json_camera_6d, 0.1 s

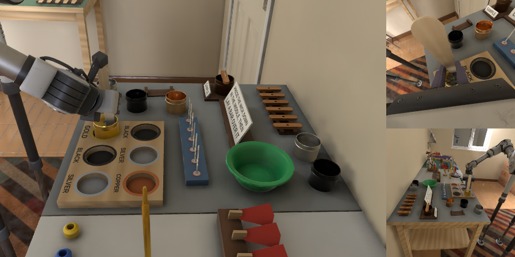R -208 -57 819, 7 3 100, 99 12 -7, 23. Base. Camera 529, 5 -82 -57
{"arm": {"position": [-0.208, -0.057, 0.819], "rotation": [0.119, -0.993, 0.025, 0.991, 0.117, -0.069], "gripper": 0.023}, "base": [0.000, 0.000, 0.000]}

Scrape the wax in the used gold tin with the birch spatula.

{"arm": {"position": [-0.210, -0.058, 0.821], "rotation": [0.115, -0.992, 0.058, 0.991, 0.110, -0.074], "gripper": 0.000}, "base": [0.000, 0.000, 0.000]}
